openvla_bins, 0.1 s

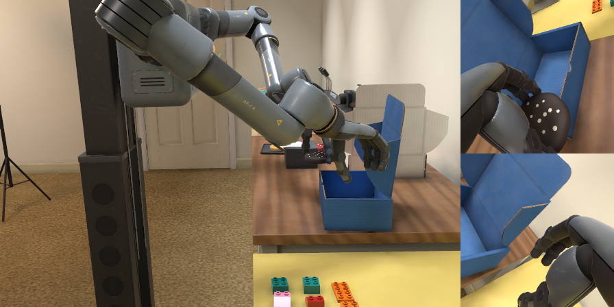R 270 34 989, 27 90 35, 85 -39 35, 49, tips 16 14 123, 26 79 124, 6 80 125, -16 80 121. L 248 2 1326, 3 96 26, -59 -19 78, 80, tips 16 -1 124, 28 -96 125, 6 -98 124, -17 -91 121. Base. Camera 1247, -4 -97 -25

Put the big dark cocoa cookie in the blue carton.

128 128 128 128 128 128 130 128 128 128 128 128 128 128 128 128 128 128 128 137 133 111 129 132 129 173 128 128 128 128 128 128 128 128 128 128 128 128 128 128 128
